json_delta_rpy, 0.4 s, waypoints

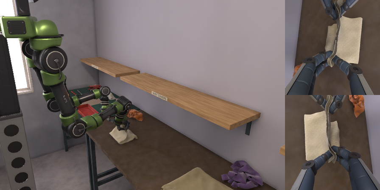R 541 -64 885, 47 34 -81, 87 -1 50, 0, tips 0 -7 146, 12 5 148, -12 6 147. L 542 62 887, 47 -34 -81, -86 0 -50, 0, tips 0 5 147, 12 -7 148, -12 -7 147. Base. Camera -125 -1279 1607, 52 78 -33, 83 -56 0

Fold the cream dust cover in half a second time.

{"right": {"position": {"x": 29.1, "y": -1.4, "z": -30.0}, "rotation": {"roll": -0.3, "pitch": 7.8, "yaw": 0.0}, "thumb": {"thumb_x": 0.0, "thumb_y": 18.2, "thumb_z": -9.1}, "index": {"index_x": 0.0, "index_y": -14.8, "index_z": -7.5}, "middle": {"middle_x": 0.0, "middle_y": -13.6, "middle_z": -6.2}}, "left": {"position": {"x": 29.1, "y": -1.4, "z": -30.0}, "rotation": {"roll": -0.1, "pitch": 7.8, "yaw": 0.0}, "thumb": {"thumb_x": 0.0, "thumb_y": -18.3, "thumb_z": -9.4}, "index": {"index_x": 0.0, "index_y": 15.0, "index_z": -7.0}, "middle": {"middle_x": 0.0, "middle_y": 14.8, "middle_z": -6.8}}, "base": {"forward": 0.3, "left": 0.0, "turn_left": 0.0}}
